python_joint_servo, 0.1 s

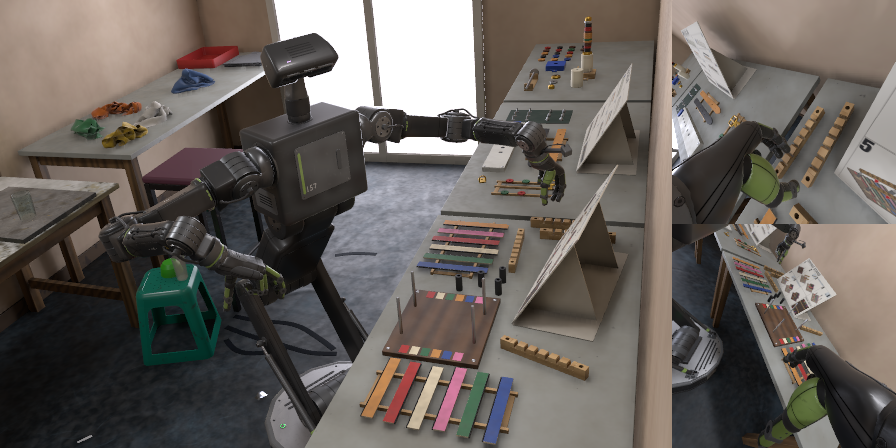R joints -29 79 44 110 116 -85 -52, 329 -384 240, -1 1 -100, 36 93 1, 96, tips 15 -12 123, 24 105 124, 6 106 125, -10 41 66, -21 39 60. L joints 2 71 4 97 45 -100 97, 373 581 121, 5 -18 -98, 8 -98 19, 40, tips 15 -19 124, 23 -74 125, 6 -74 125, -10 -40 66, -21 -39 59. Torso joints 419. Base. Camera 1526 -943 1051, -74 50 -45, 60 79 -13
right.servo_j([-0.502, 1.379, 0.771, 1.928, 2.033, -1.488, -0.913])
right.gripper.move(0.096)
right.move_thumb(0.015, -0.012, 0.123)
right.move_index(0.024, 0.105, 0.124)
right.move_middle(0.006, 0.106, 0.125)
right.move_ring(-0.010, 0.041, 0.066)
right.move_little(-0.021, 0.039, 0.060)
left.servo_j([0.042, 1.246, 0.062, 1.688, 0.792, -1.741, 1.688])
left.gripper.move(0.040)
left.move_thumb(0.015, -0.019, 0.124)
left.move_index(0.023, -0.074, 0.125)
left.move_middle(0.006, -0.074, 0.125)
left.move_ring(-0.010, -0.040, 0.066)
left.move_little(-0.021, -0.039, 0.059)
torso.move(0.419)
base.move(0.000, 0.000, 0.000)

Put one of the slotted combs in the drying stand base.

right.move_index(0.023, 0.106, 0.124)
left.servo_j([0.186, 1.180, -0.055, 1.507, 0.728, -1.740, 1.725])
left.move_index(0.024, -0.074, 0.125)
left.move_middle(0.007, -0.075, 0.125)
left.move_ring(-0.010, -0.040, 0.065)
